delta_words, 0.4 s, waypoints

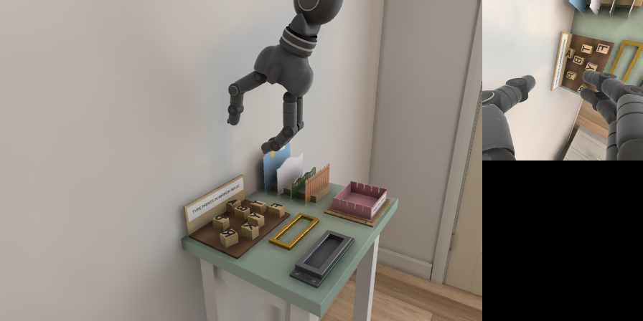R 19 192 665, -40 88 27, 76 48 -43, 71, tips 0 -54 177, 15 40 178, -15 40 178. Camera 409, -2 36 93, 100 5 0

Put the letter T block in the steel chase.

R right 17 down 61 away 29 tipnear 19 cw 38 tipleft 11 close 30t500518500i500488500m500488500
